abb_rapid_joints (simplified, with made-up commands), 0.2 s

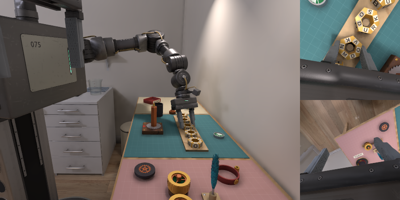R joints -26 141 50 117 -75 44 157, 421 -318 1125, 0 0 -100, 0 100 0, 110. L joints 103 36 -126 98 -37 5 -83, 596 217 827, 23 -33 -91, -82 -57 0, 47. Torso joints 653. Base. Camera 609 -506 1138, -24 93 -27, 97 25 1
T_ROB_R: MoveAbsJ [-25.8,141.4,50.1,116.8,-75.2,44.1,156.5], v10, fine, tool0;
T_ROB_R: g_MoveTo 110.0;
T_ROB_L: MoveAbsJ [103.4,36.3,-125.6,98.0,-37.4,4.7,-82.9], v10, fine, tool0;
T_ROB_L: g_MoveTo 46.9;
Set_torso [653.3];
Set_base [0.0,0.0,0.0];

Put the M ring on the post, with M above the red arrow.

T_ROB_R: MoveAbsJ [-25.7,141.3,50.1,116.9,-75.2,44.1,156.6], v10, fine, tool0;
T_ROB_L: MoveAbsJ [106.0,36.8,-124.6,99.8,-39.7,5.2,-80.3], v150, fine, tool0;
T_ROB_L: g_MoveTo 35.7;
Set_base [-0.2,0.0,0.0];
